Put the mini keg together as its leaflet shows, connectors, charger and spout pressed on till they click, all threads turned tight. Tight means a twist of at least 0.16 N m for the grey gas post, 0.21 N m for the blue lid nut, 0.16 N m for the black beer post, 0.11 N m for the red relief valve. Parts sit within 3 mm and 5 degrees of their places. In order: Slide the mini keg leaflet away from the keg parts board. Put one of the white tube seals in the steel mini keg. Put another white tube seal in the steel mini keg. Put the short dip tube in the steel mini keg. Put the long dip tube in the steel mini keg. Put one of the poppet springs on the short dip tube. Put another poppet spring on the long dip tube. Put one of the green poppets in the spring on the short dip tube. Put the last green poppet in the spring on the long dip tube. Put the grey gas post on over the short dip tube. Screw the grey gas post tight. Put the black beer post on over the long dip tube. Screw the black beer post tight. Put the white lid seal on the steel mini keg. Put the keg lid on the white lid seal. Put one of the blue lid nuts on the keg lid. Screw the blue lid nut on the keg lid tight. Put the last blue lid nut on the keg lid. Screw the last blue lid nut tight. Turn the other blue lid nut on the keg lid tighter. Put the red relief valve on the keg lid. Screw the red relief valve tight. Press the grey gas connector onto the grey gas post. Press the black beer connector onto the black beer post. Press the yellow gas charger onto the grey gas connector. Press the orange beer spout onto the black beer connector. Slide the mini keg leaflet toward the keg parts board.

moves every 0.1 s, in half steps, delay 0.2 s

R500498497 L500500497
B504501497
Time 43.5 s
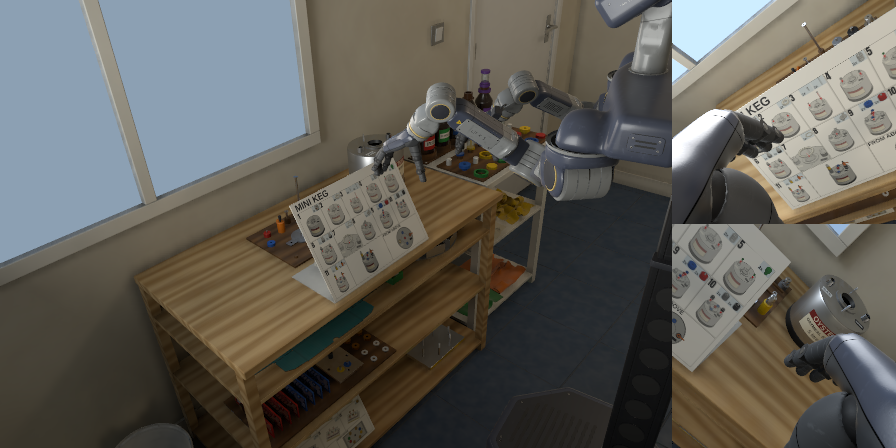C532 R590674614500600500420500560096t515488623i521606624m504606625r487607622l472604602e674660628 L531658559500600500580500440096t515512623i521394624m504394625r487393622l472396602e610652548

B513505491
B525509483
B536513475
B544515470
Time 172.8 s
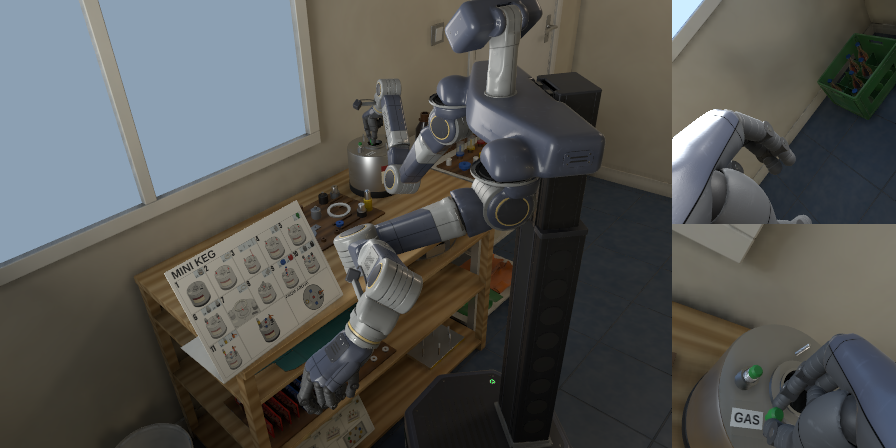C532 R519689701500600499461500592002t516534624i516557625m507545563r490542556l478542551e536691627 L486682403500600500593500538044t515483624i524424626m507423625r490460566l479461560e502660478

R550470589502508501500
R548478583502506501500
R536502561502504501500
R521528532502504501500
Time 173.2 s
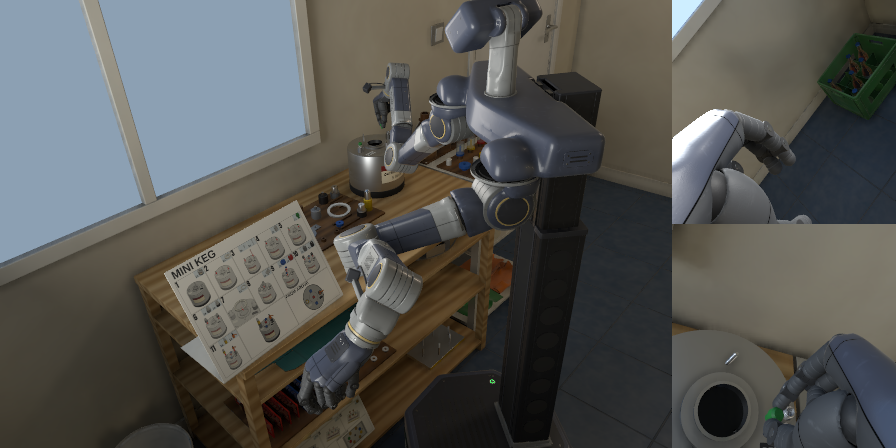C532 R530682723500600499466501594002t516534624i516557625m507545563r490542556l478542551e539679641 L486682403500600500593500537044t515483624i524424626m507423625r490460566l479461560e502660478

R508530510
R502520501
R501512498
R501508498
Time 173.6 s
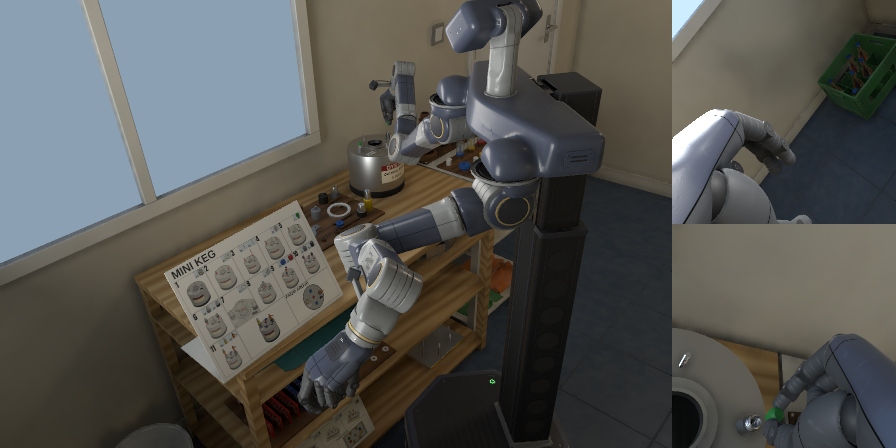C532 R533687728499600500467500595002t516534624i516557625m507545563r490542556l478542551e541679641 L486682403500600500593500538044t515483624i524424626m507423625r490460566l479461560e502660478

hold
hold
hold
hold
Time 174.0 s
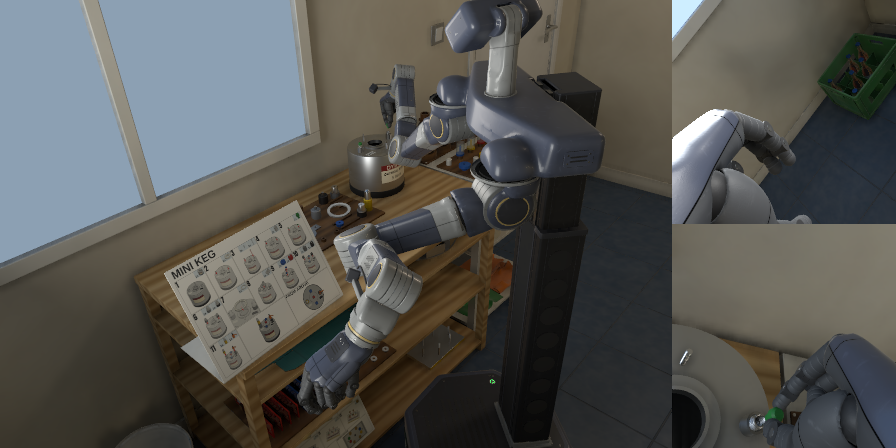C532 R533689728499600500468500595002t516534624i516557625m507545563r490542556l478542551e541680641 L486682403500600500593500538044t515483624i524424626m507423625r490460566l479461560e502660478

R502498496
R503498495
hold
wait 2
R501508498501500498500
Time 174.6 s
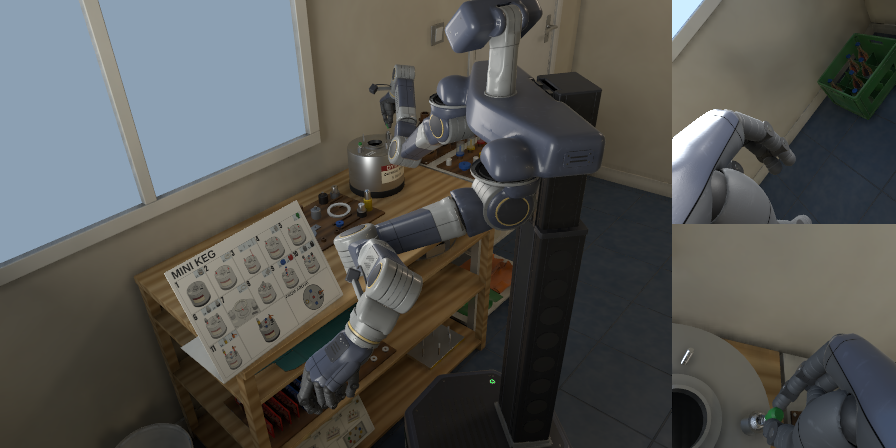C532 R533689727499600500468500595002t516534624i516557625m507545563r490542556l478542551e541680640 L486682403500600500593500538044t515483624i524424626m507423625r490460566l479461560e502660478

R501518498
R501520498
R501516498
R501512498
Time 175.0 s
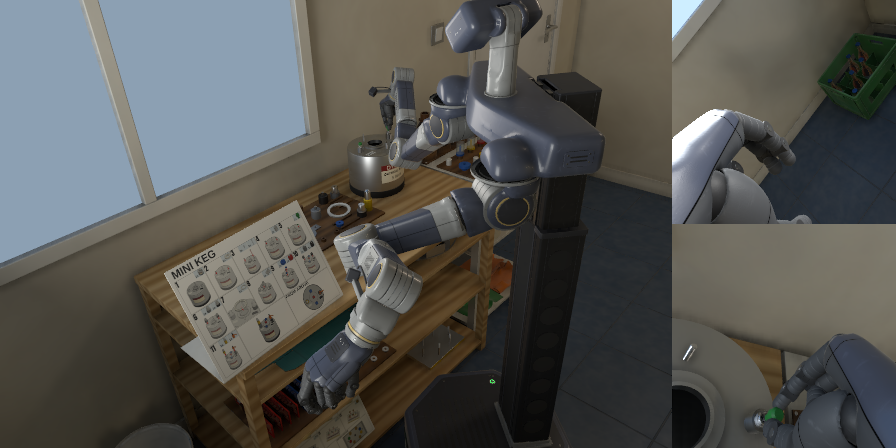C532 R532693727500600500468500595002t516534624i516557625m507545563r490542556l478542551e541682639 L486682403500600500593500538044t515483624i524424626m507423625r490460566l479461560e502660478

R501508498
hold
hold
hold
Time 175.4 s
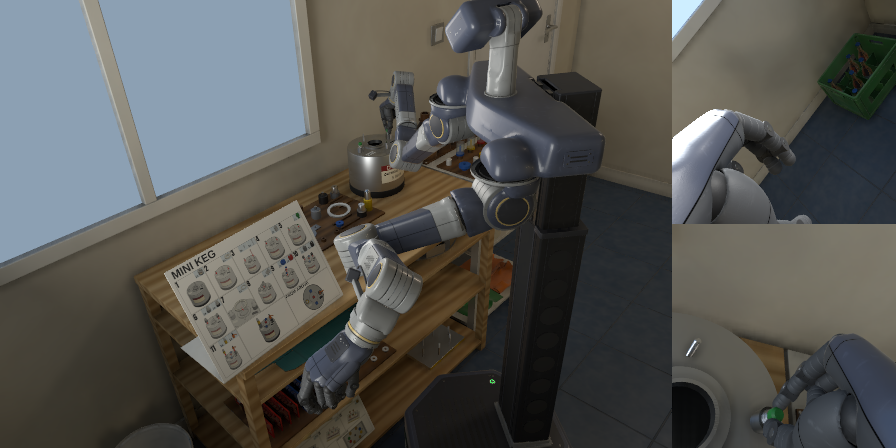C532 R532695727500600500468500595002t516534624i516557625m507545563r490542556l478542551e542683638 L486682403500600500593500538044t515483624i524424626m507423625r490460566l479461560e502660478

Rt500506499i501495499
Rt501500500i500499500
Rt500498500i500501500
Rt500497500i499502500
Rt500497500i500504500
Rt500497500
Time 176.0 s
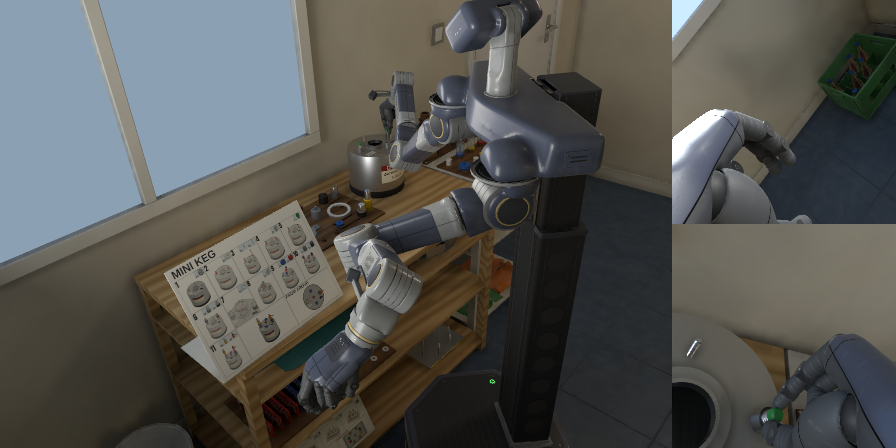C532 R532695727500600500468500595005t516532624i516559625m507545563r490542556l478542551e542683638 L486682403500600500593500538044t515483624i524424626m507423625r490460566l479461560e502660478

R503498497i500504500m500499504r500500503l501498502
Ri499503500r500499504l500499503
Rm500499508r500498507l501498505
Rm500500505l500499503
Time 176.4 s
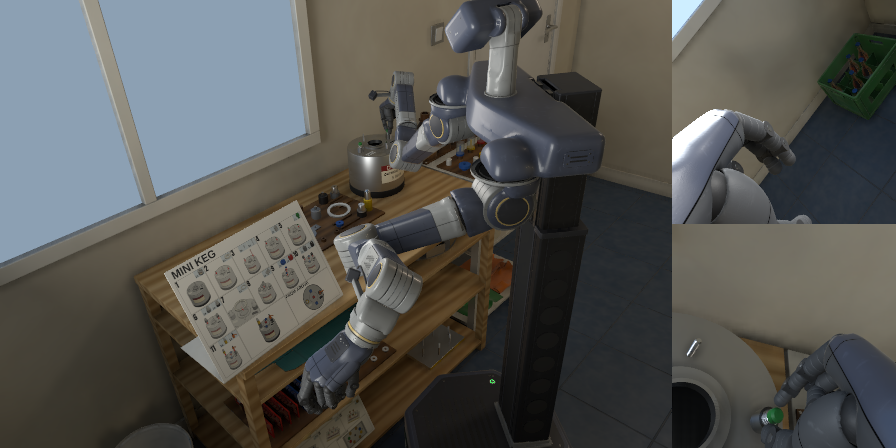C532 R532695727500600500467500595010t515529624i516563625m507544565r490542557l478541552e542683638 L486682403500600500593500538044t515483624i524424626m507423625r490460566l479461560e502660478

R503492499i500501500r500500504
R503482499m500500502r500500502l500500502
R503476499m500500502r500500502
R501478498r500500502
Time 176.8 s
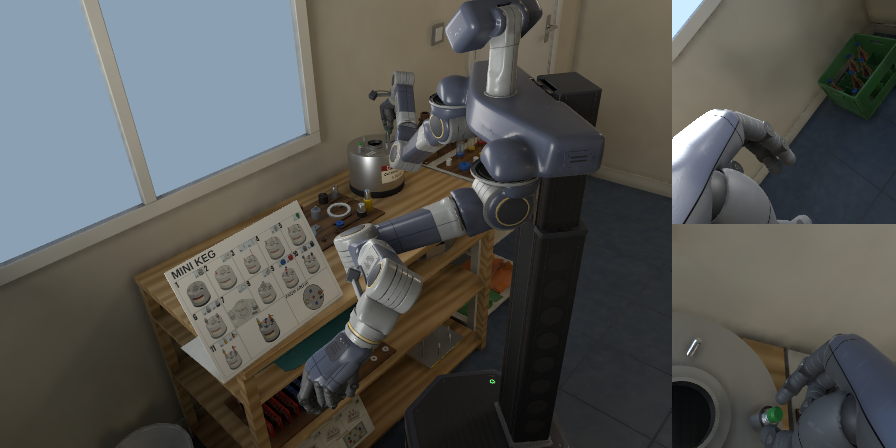C532 R532694727500600500468500595011t515529624i515565626m507544570r490541564l478540556e541682639 L486682403500600500593500538044t515483624i524424626m507423625r490460566l479461560e502660478

R501484498m499500502l501500502
Rt500499500
R503496497m500500502
Rl500499501
